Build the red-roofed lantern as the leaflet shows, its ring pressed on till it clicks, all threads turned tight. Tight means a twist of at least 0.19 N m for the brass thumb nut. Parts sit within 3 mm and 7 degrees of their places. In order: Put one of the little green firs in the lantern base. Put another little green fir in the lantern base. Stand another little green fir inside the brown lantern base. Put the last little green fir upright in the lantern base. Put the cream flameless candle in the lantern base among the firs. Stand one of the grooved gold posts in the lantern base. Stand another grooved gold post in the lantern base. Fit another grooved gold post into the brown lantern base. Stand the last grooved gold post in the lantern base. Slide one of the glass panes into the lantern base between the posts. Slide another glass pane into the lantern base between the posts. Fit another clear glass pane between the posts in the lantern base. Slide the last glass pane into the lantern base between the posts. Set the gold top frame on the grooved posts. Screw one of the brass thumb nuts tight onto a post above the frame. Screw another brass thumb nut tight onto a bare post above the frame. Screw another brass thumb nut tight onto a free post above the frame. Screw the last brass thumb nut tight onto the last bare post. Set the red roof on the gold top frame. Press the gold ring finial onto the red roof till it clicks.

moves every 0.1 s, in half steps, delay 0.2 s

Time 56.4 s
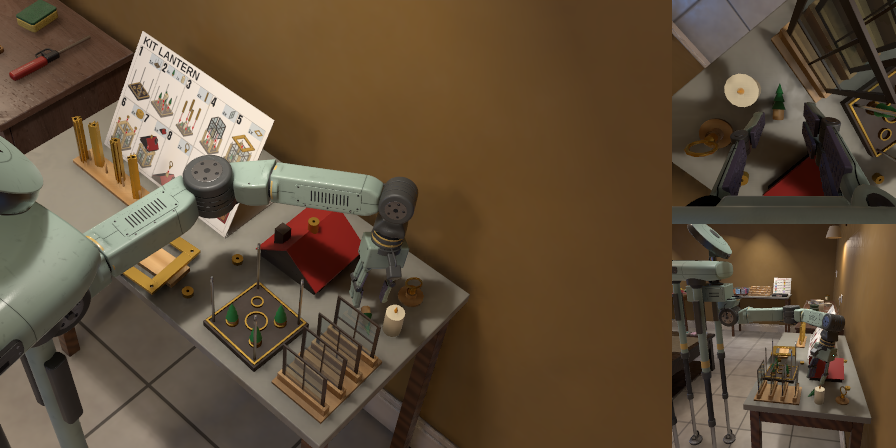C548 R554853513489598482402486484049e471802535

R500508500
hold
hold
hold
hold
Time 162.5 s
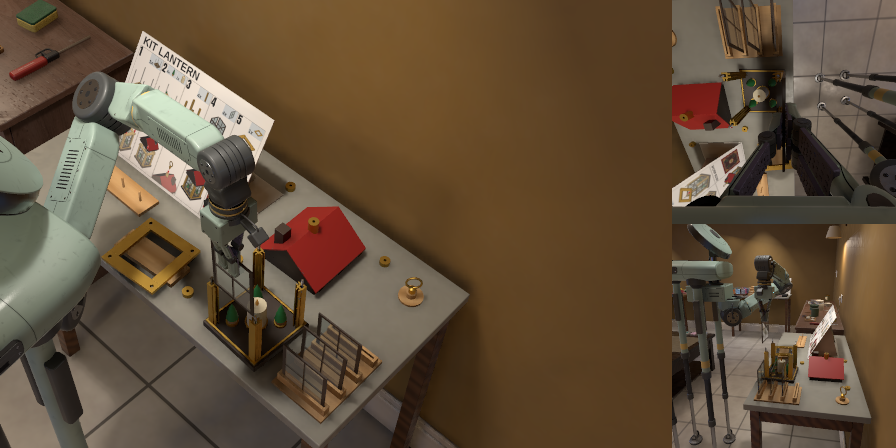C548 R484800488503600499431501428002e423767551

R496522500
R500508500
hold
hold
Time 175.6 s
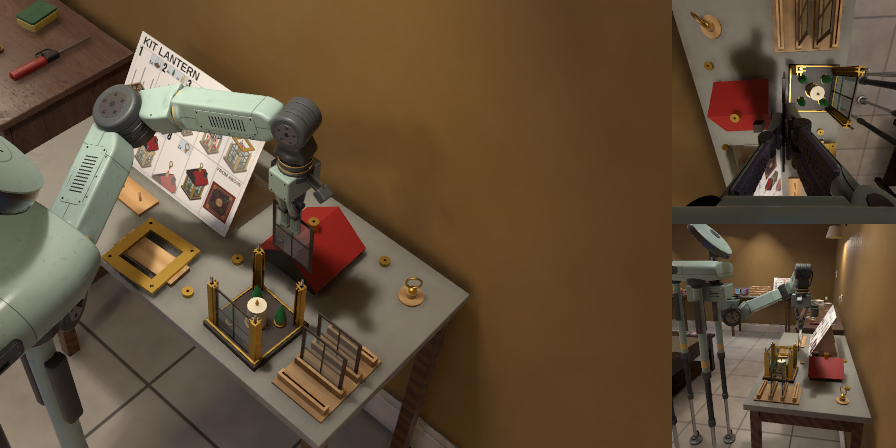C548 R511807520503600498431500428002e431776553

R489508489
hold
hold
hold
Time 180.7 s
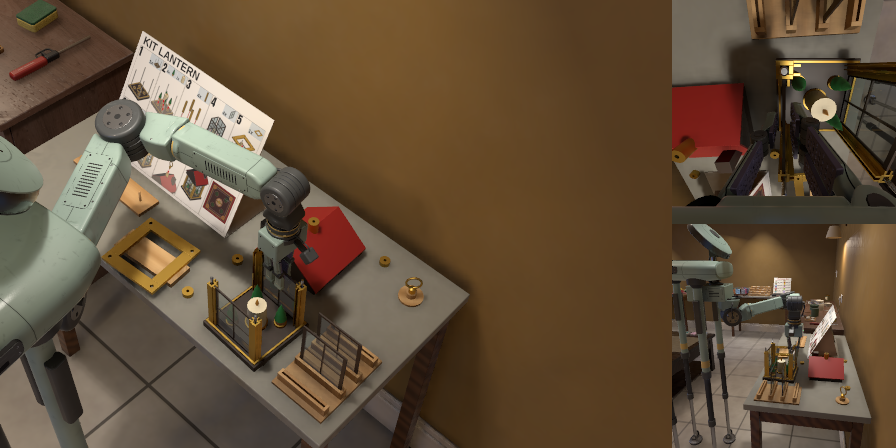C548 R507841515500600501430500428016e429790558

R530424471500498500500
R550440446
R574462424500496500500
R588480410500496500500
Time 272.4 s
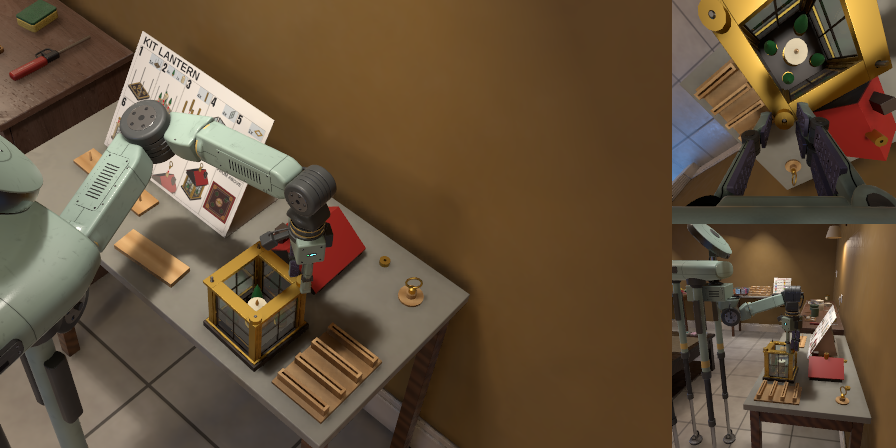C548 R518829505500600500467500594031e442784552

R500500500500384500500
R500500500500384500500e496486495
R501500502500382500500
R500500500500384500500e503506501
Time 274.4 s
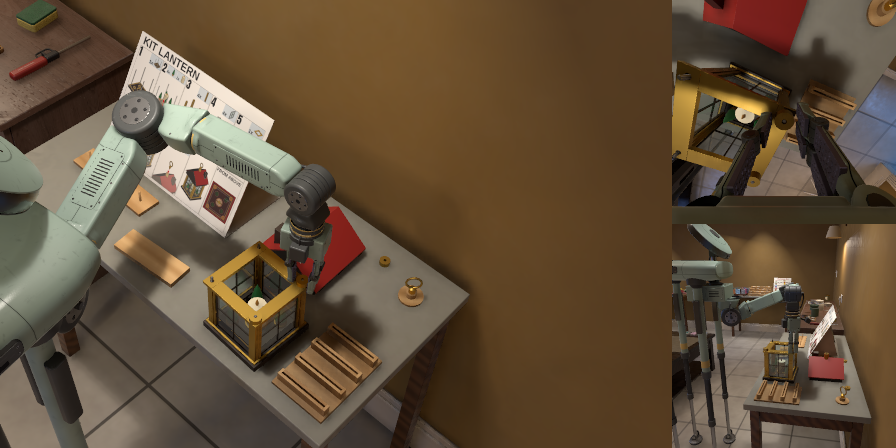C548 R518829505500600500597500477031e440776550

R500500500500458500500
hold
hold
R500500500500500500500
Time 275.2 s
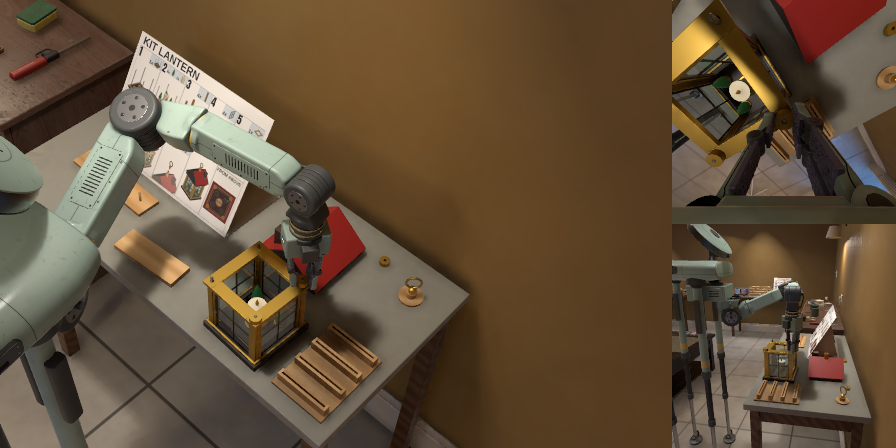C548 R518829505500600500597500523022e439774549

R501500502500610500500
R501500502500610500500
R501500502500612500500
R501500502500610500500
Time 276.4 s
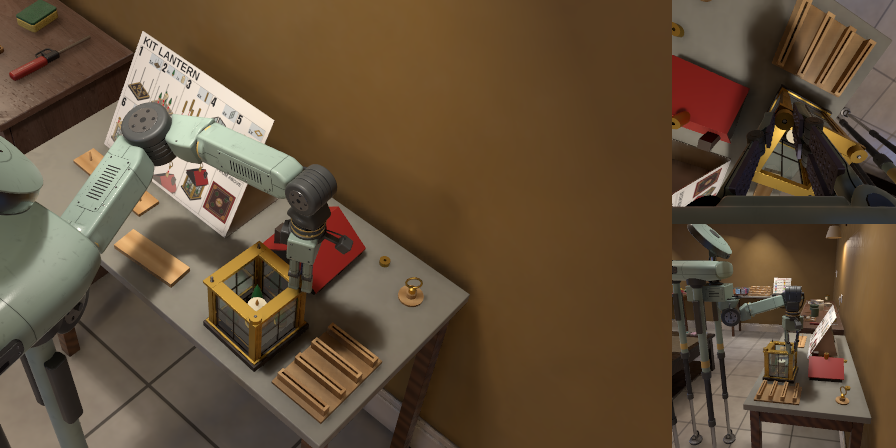C548 R518829505500600500465500406022e443785552

R501500502500610500500
R501500502500612500500e502502499
R501500502500614500500e499494498
R501500502502612499500
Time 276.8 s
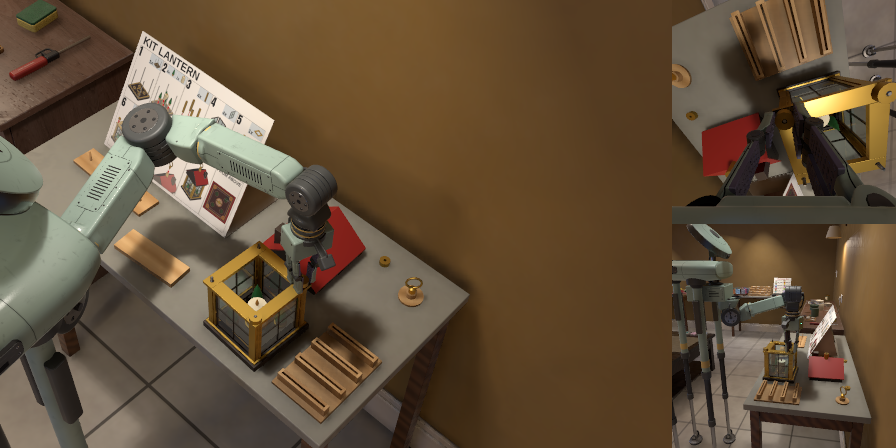C548 R518829505500600500409499459022e443786552

R501500502502610499500e497492499
R501500502500612500500e497492499
R501500502500610500500
R501500502500610500500e502500499
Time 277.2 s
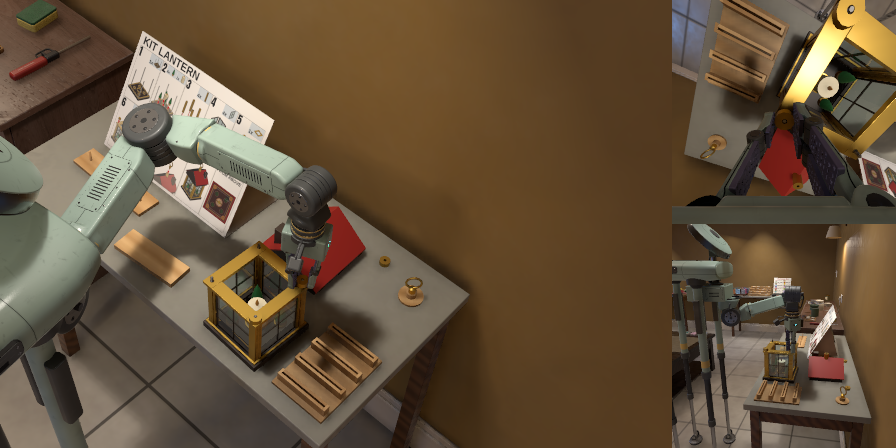C548 R518829505500600500407500537022e443786552

R501502502500610500500e494496502
R501502502501614497500
R501502502499614498500
R501502502500606500500
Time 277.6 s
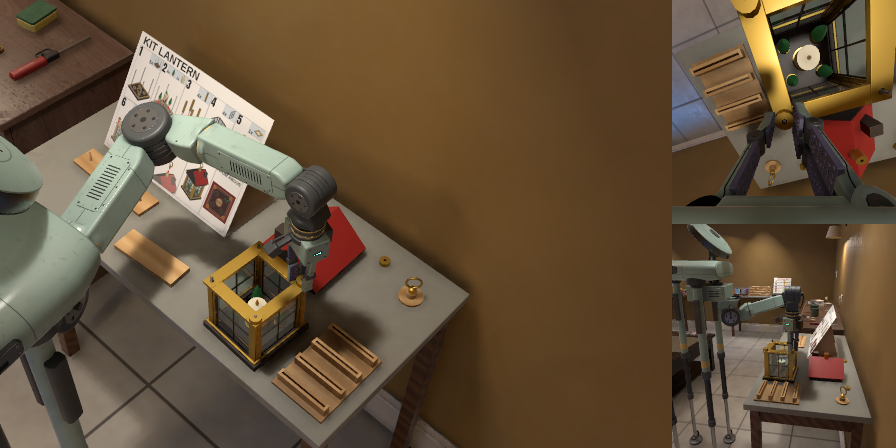C548 R518829505500600500459500591022e443785552

R501502502500568500500
R501500502500530500500
hold
hold
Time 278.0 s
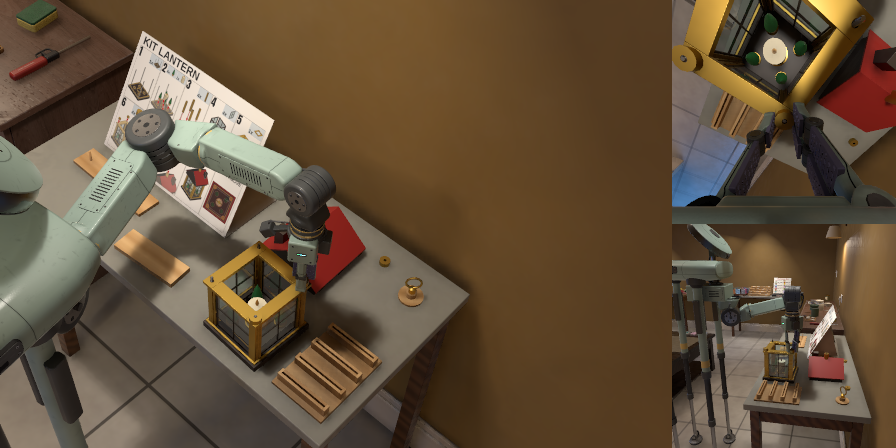C548 R518829505500600500519500598022e444790552

R500500500500500500500
hold
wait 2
R501500502500484500510e491480499
R503500501500464500509e487458494
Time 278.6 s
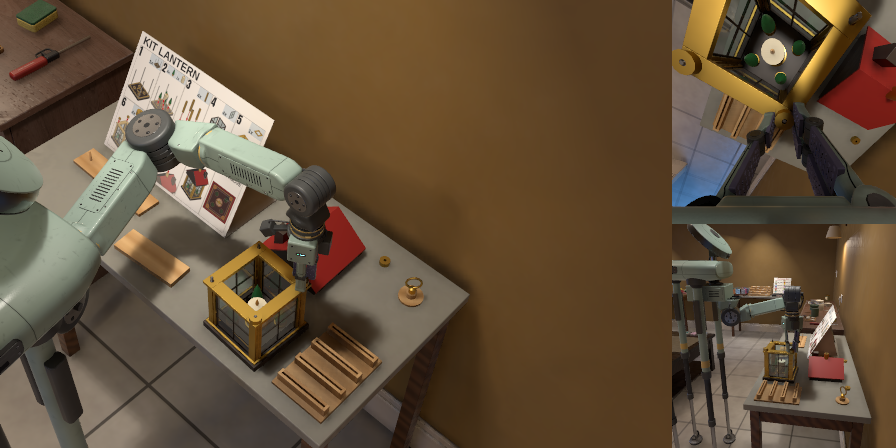C548 R518829505500600500520500598022e444790553

R503500501500432500500
R500500500500404500500
R500500500500388500500
R500500500500384500500e493476494
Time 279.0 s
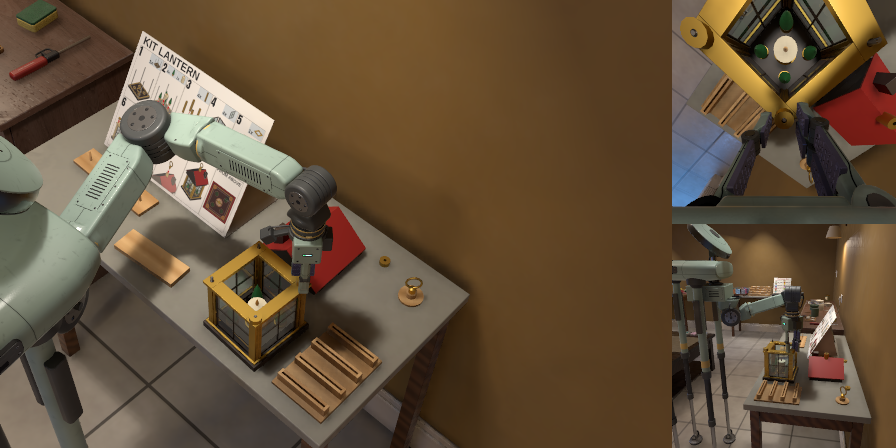C548 R518829505500600500487500599031e443784552

R500500500500382500500
R500500500500384500500
R501500502500382500500e493478494
R501500502500384500500e500500500
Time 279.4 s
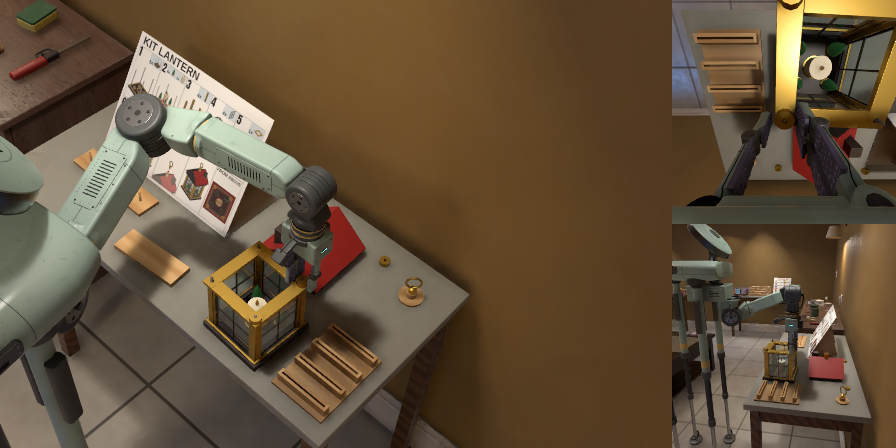C548 R518829505500600500418500557031e441778550

R500500500500384500500e501504502
R500500500500384500500e501508504
R500500500500384500500e501506502
R500500500500382500500e498500501
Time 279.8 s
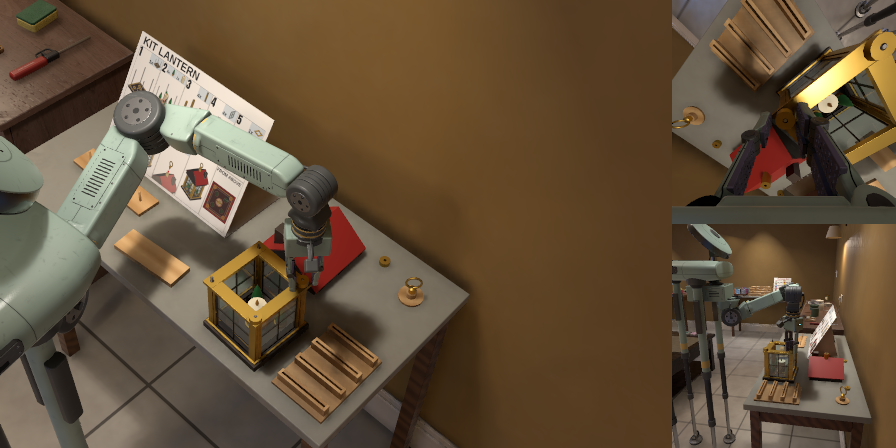C548 R518829505499600500402499479031e441776550

R500500500500380500500e500502500
R498498501500384500500
R498500501500384500500e499504503
R500500500502386499500e500498500
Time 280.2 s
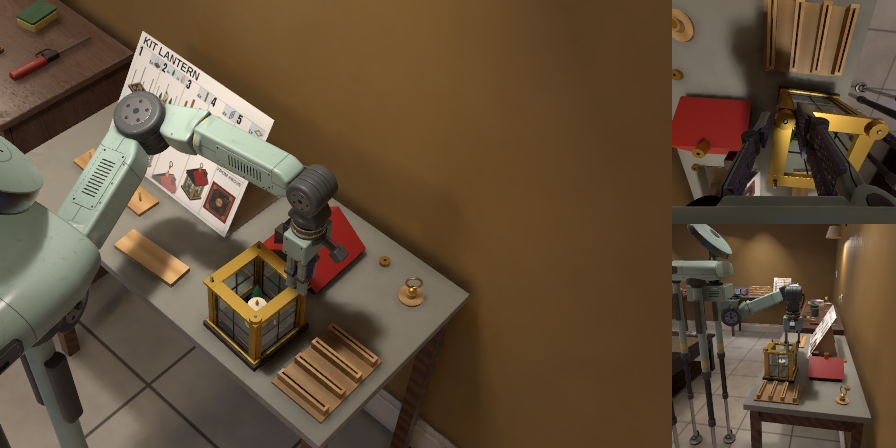C548 R518829505499600500450499414031e441777550

R499502498500382500500e503510503
R500500500500382500500e500502500
R500500500500382500500e497496499
R500500500500384500500e500498500
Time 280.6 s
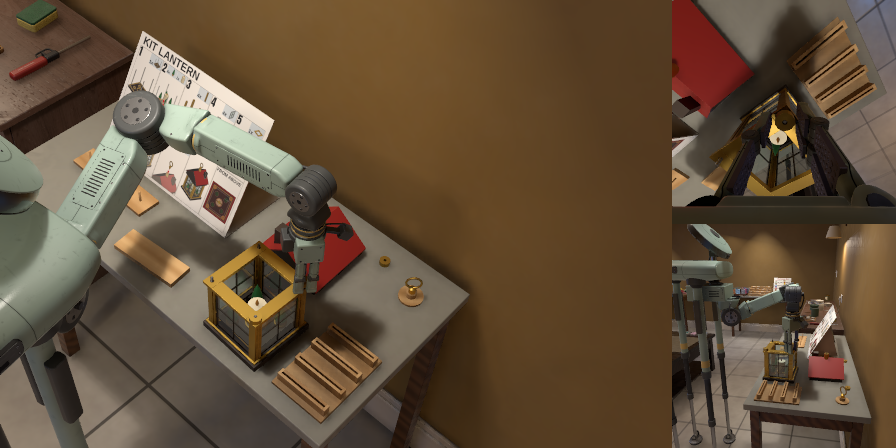C548 R518829505500600500529500404031e440776550

R499500498500382500500
R499500498500382500500e501504502
R500500500500384500500e500502500
R500500500500392500469e504516505
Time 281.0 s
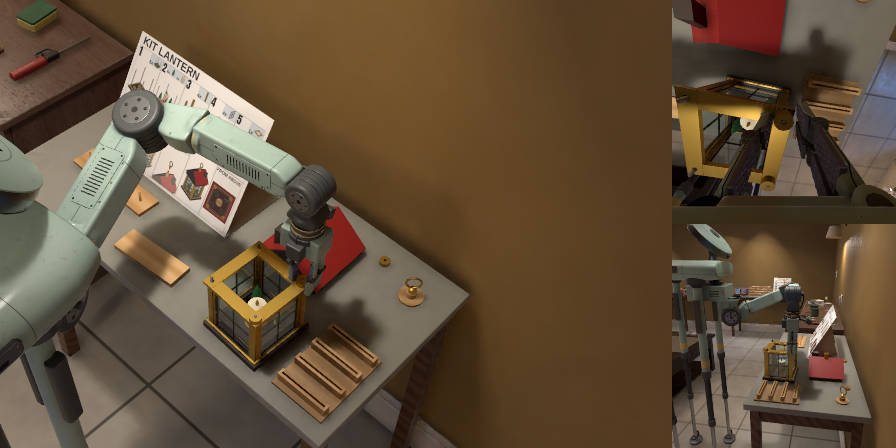C548 R518829505500600500590500457031e440776550

R500498500500422500500
R499500498500460500500e501510504
R500502500500486500500
hold
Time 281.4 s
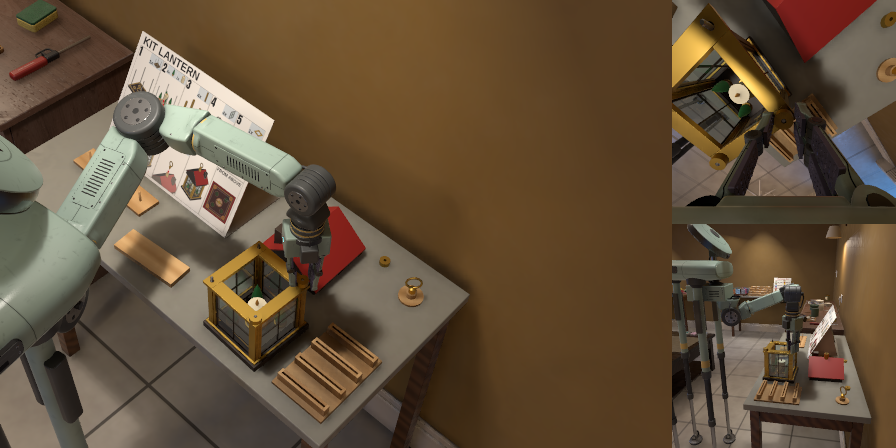C548 R518829505500600500598500519023e440777550

hold
hold
hold
R501502502500544500500
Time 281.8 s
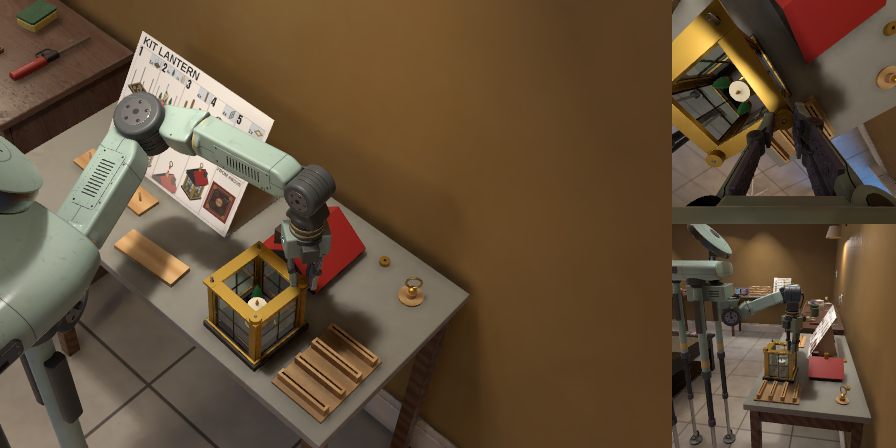C548 R518829505500600500597500523022e440778550

R501502502500588500500
R501502502500610500500
R503502501500610500500
R503502501500612500500
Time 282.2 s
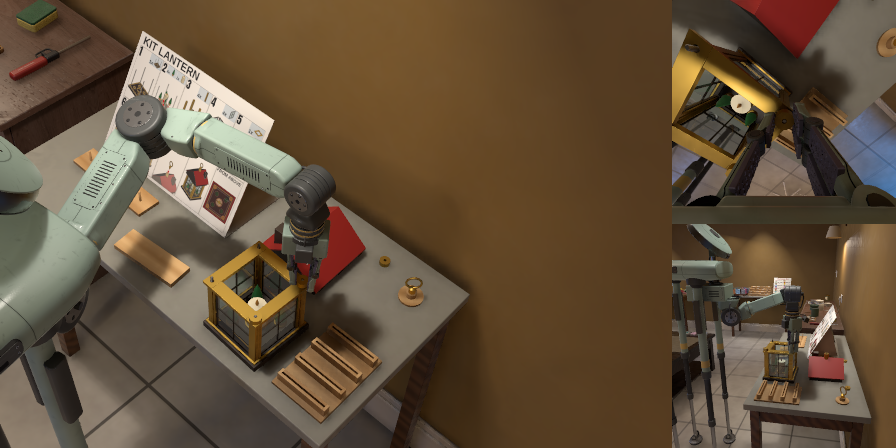C548 R518829505500600500599500484022e441780551

R501502502500612500500e507516502
R501502502500614500500e503508501
R501502502500614500500
R503502501500614500500e499494498
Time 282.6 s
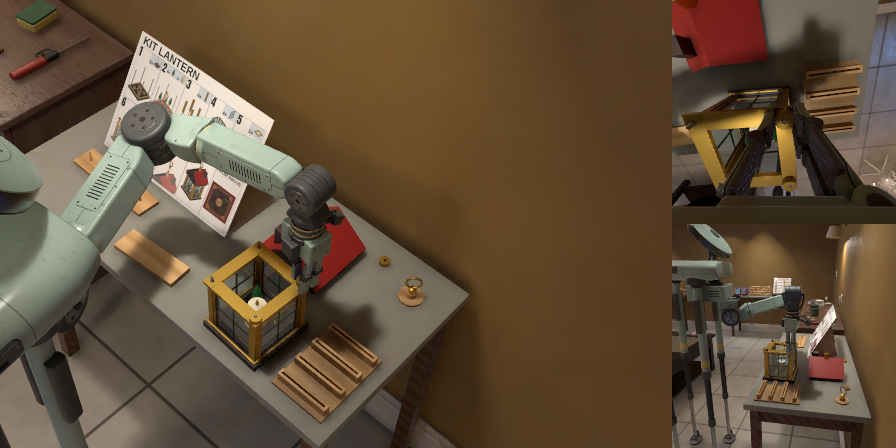C548 R518829505500600500559500419022e443785552

R503502501500612500500
R503502501500610500500
R503502501500614500500e500498500
R503502501500612500500
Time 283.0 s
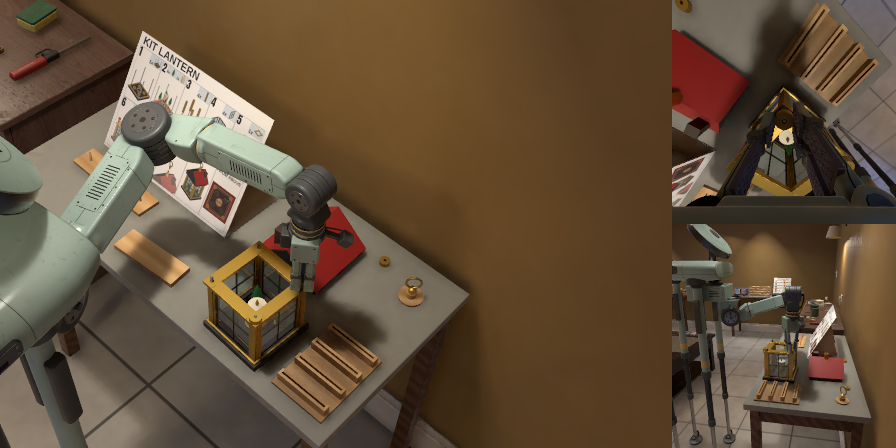C548 R518829505500600500482500402022e443785552

R503502501500612500500e501506502
R503502501500610500500e497494499
R503502501500612500500
R503502501500612500500e500500500
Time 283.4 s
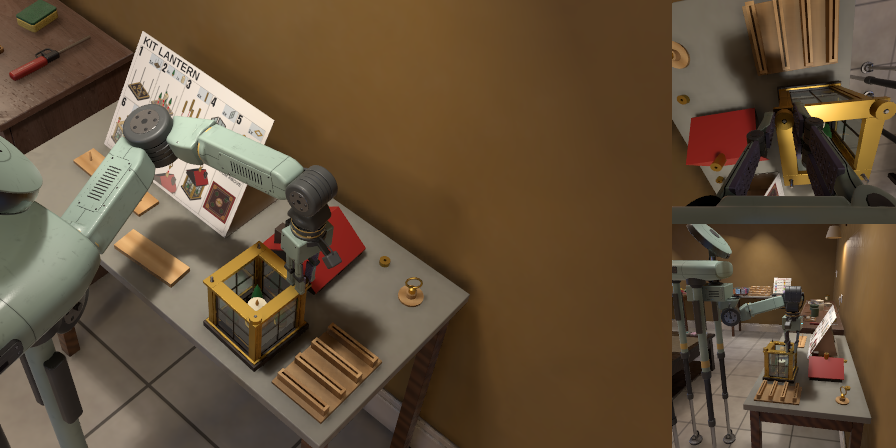C548 R518829505499600500418500443022e444786552

R503502501500612500500e496492500
R503502501500614500500
R503502501500614500500e501508502
R503502501500614500500e498496501
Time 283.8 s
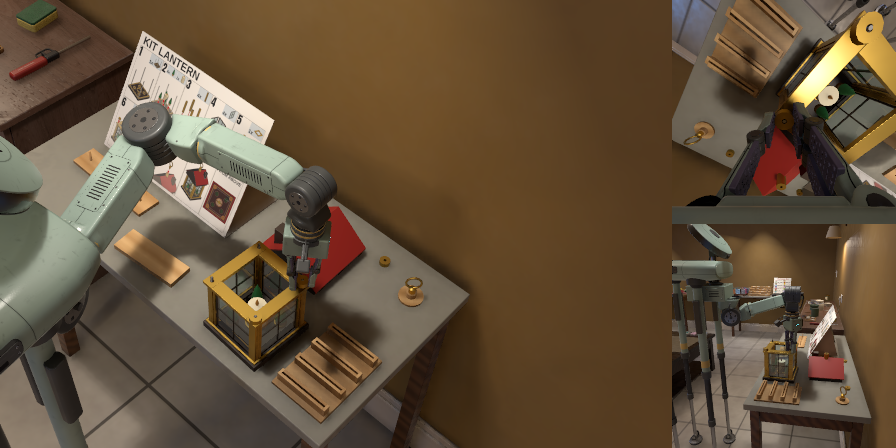C548 R518829505500600500402500518022e443785552

R503502501500612500500
R503502501500612500500e501508502
R503502501500610500500e496494500
R503502501500612500500
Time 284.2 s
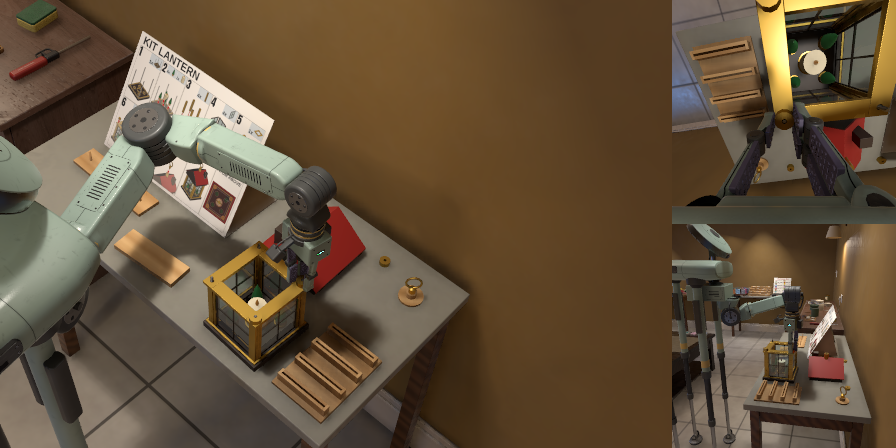C548 R518829505500600500444500583022e443785552

R503502501500606500500
R503502501500568500500
hold
hold
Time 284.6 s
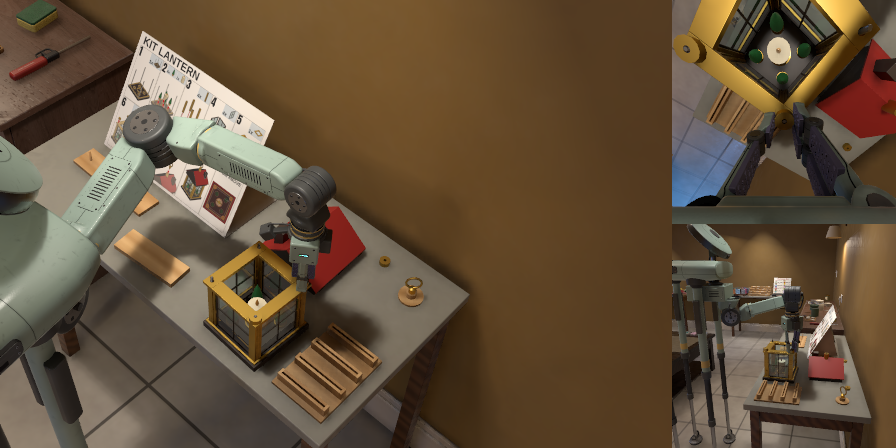C548 R518829505500600500515500599022e444787552

R503502501499500498500
hold
hold
R500500500500500500500
hold
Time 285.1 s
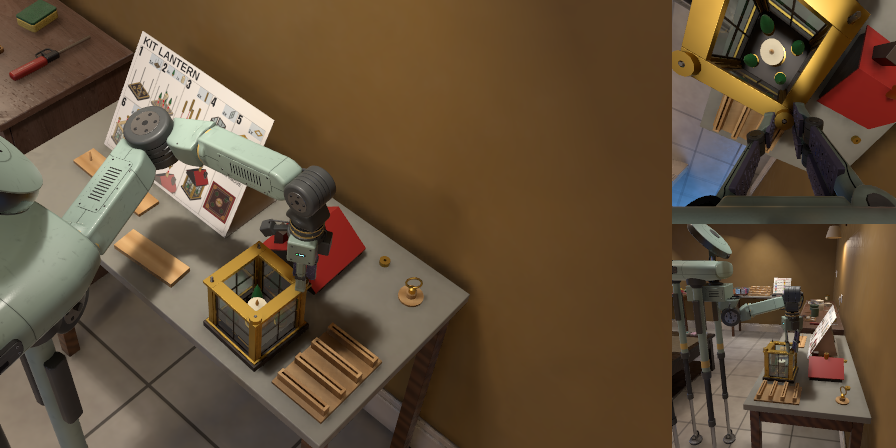C548 R518829505500600500522500598022e444788552

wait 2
R503502501500484500510
R503502501500466500509
R503502501500432500500
R500502500500404500500
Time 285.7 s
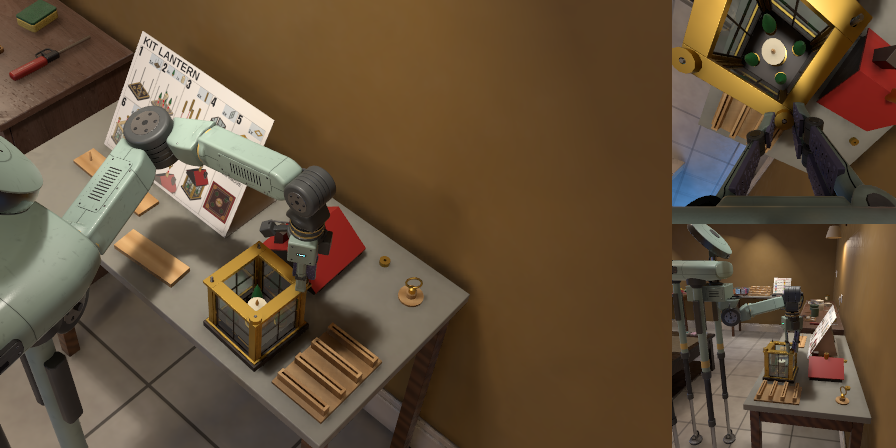C548 R518830505500600500515500599024e444788552

R500500500500386500500
R500500500500382500500
R503498501499384498500
R501500502500384500500
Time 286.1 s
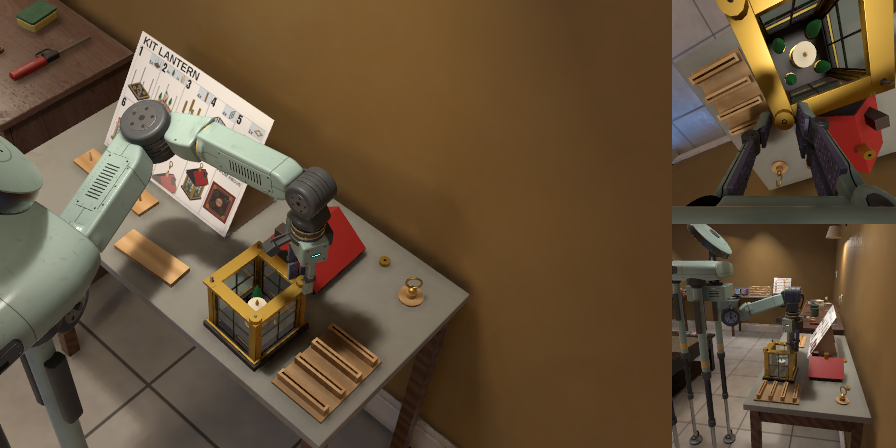C548 R518830505500600500449499586031e443783551

R500500500500384500500
R500500500500386500500e497490497
R500500500500382500500
R500500500500382500500e501508504
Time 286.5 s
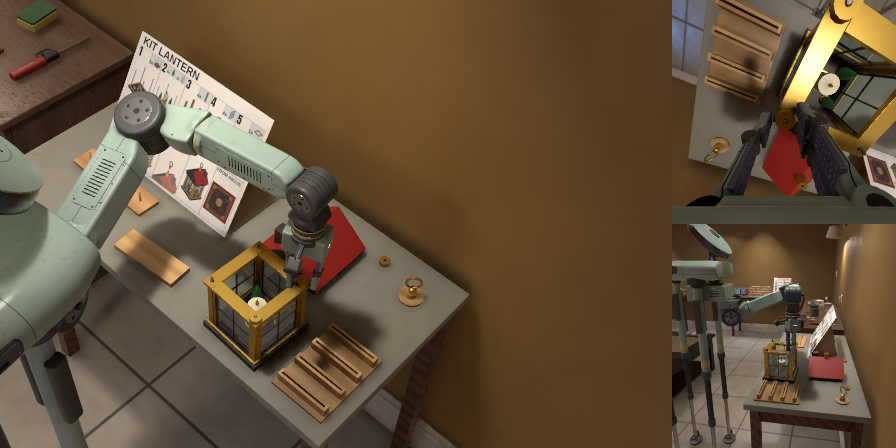C548 R519830505500600501403500522031e441776550

R498498501500384500500
R500500500500386500500e499506503
R499500503500382500500e498502501
R500502500500384500500e501512504
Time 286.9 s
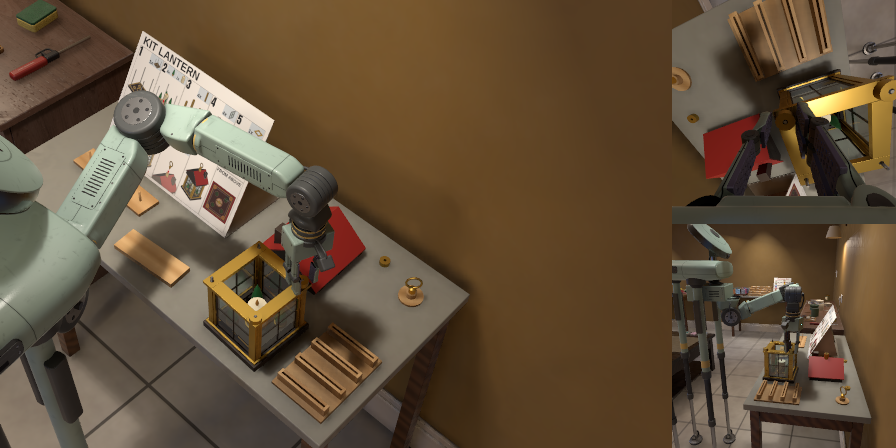C548 R518830505499600500418500443031e441776550

R498500501500380500500e499504503
R499500498500382500500e498498501
R500500500500382500500e499504503
R500500500500384500500
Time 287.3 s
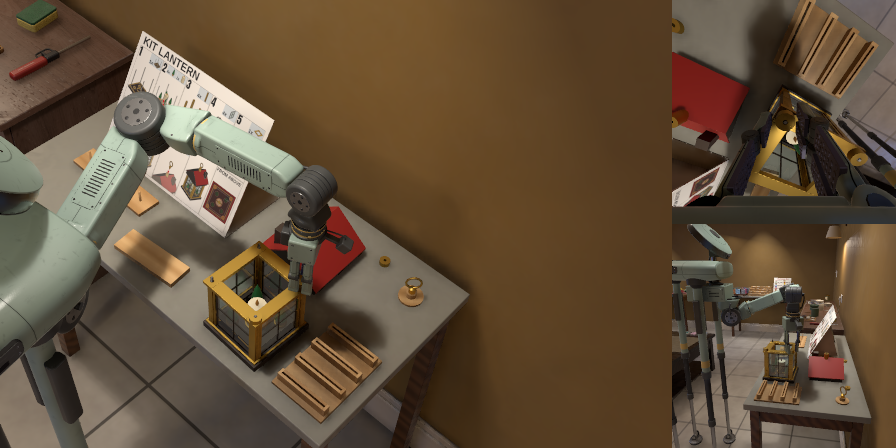C548 R518830505499600500487499401031e441777550

R500500500500386500500e501506502
R499498498500384500500
R499500498500384500500e500502500
R498500501500382500500e500500500
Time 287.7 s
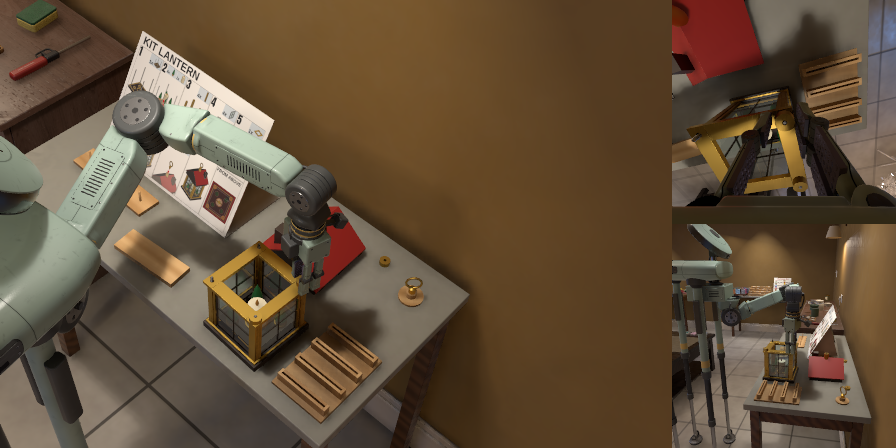C548 R518830505500600499563500422031e440776550

R500502500500384500500e500500500
R500500500500388500469e501504502
R500500500500424500500
R500500500500460500500
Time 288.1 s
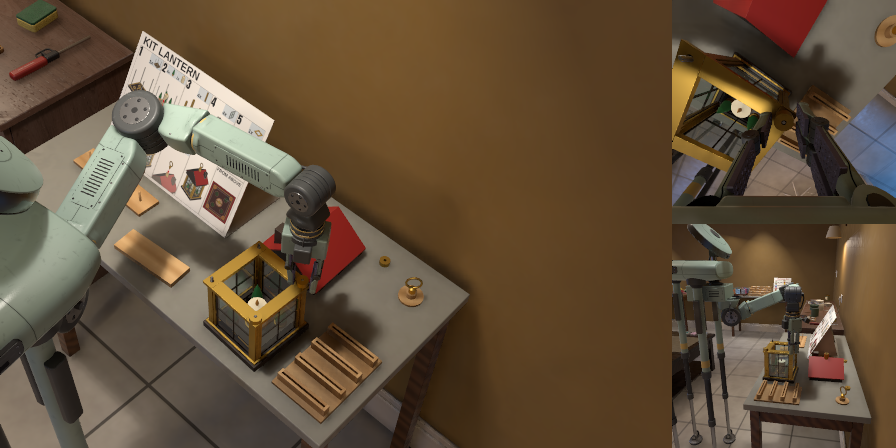C548 R518830505500600500600500494031e440776550

hold
hold
hold
hold
